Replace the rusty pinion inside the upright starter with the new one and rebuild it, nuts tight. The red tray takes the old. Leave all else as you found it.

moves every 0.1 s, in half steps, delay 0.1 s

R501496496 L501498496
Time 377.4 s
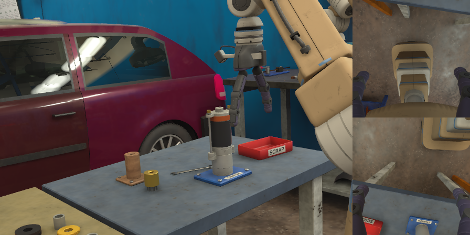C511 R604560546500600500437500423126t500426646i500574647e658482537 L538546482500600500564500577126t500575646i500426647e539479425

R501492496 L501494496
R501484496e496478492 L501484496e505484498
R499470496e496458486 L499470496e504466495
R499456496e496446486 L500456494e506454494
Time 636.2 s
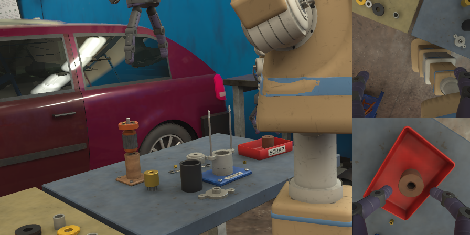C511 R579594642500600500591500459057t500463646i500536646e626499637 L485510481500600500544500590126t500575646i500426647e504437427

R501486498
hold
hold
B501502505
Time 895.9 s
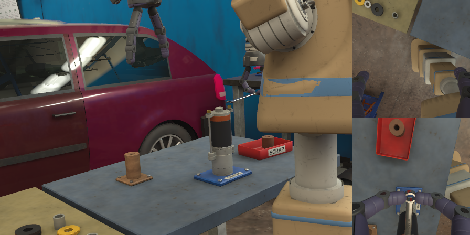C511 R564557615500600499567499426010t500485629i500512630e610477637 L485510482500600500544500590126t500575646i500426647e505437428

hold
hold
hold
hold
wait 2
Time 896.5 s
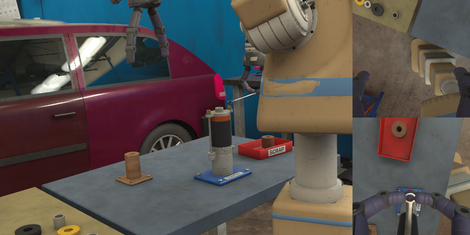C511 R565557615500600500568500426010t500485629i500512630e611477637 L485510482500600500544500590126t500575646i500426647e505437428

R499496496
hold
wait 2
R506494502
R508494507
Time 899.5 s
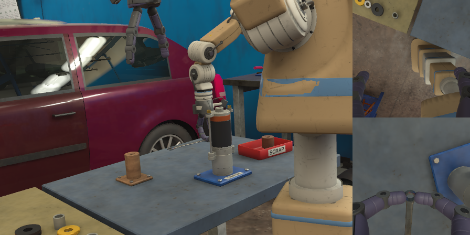C511 R520599613501600499533499406010t500485629i500512630e561497626 L485510481500600500544500590126t500575646i500426647e505437428

R503550499e494550494
R503544499499502502500e492536493
R501534498
R503522499
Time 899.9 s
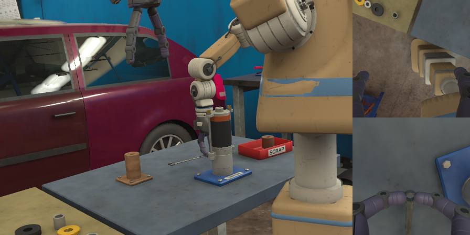C511 R520611613501600499530499405010t500485629i500512630e560505624 L485511481500600500544500590126t500575646i500426647e505438428

R503510499
hold
hold
hold
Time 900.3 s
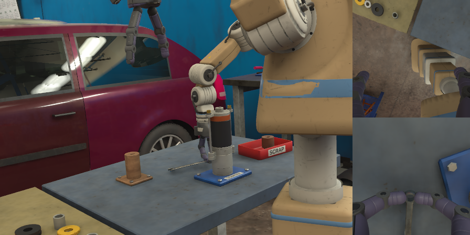C511 R520613613500600499530499405010t500485629i500512630e560506624 L485510481500600500544500590126t500575646i500426647e505438428

hold
R502496501
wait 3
R503504499
R503512499
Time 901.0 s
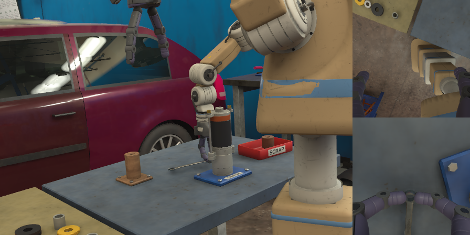C511 R520614613500600499530499405010t500485629i500512630e560506624 L485510481500600500544500590126t500575646i500426647e505438428

R501514498
R501514498
R503510499
R503506499
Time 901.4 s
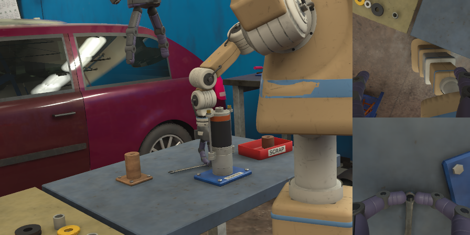C511 R520617613500600499530499405010t500485629i500512630e559509623 L485510481500600500544500590126t500575646i500426647e505438428

R503502499
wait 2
R503498499t500509496i500484490
Rt500501500i500499500
Rt500498500i500502500
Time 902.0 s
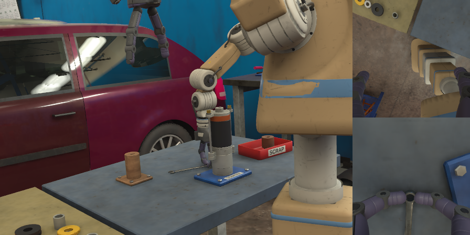C511 R520617613500600499530499405010t500485630i500512630e559509623 L485510481500600500544500590126t500575646i500426647e505438428

Rt500496500i500504500
Rt500491501i500510500
Rt500490501i500511500
Rt500491501i500510500
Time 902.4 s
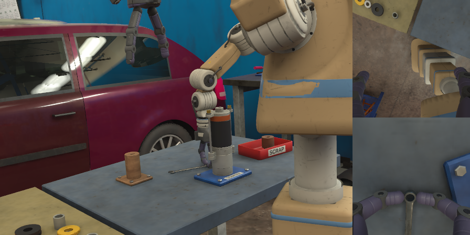C511 R520617613500600499530499405022t500479629i500518630e559509623 L485510481500600500544500590126t500575646i500426647e505438428

Ri500505500
Ri500500501
hold
Rt500504500i500499500
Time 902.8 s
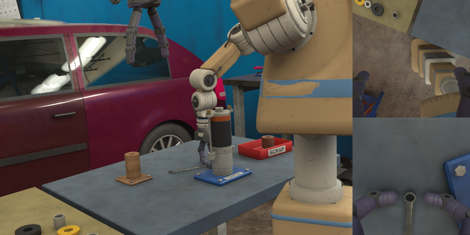C511 R520617613500600499530499405034t500473630i500524630e559509623 L485510481500600500544500590126t500575646i500426647e505438428

Rt500508499i500495498
Rt500511497i500490496
Rt500510496i500488494
R501494498t500497502i500503502
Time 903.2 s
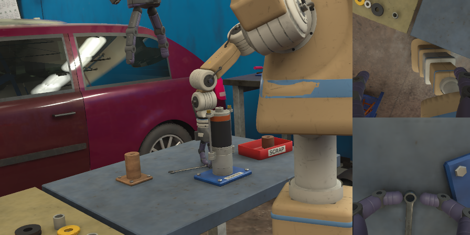C511 R520618613500600499530499405015t500483627i500515627e559509623 L485510482500600500544500590126t500575646i500426647e505438428

R501488498t500494503
R501476498t500493503i500508504
R503466499t500498500
R503462499
